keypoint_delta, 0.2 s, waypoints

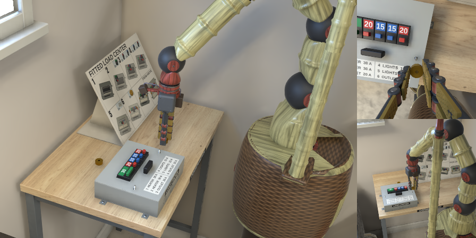R 34 840 1216, 0 100 0, 13 0 99, 24. Camera 975, 5 53 84, 100 -10 0

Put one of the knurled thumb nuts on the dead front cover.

R492508499501499510499499492
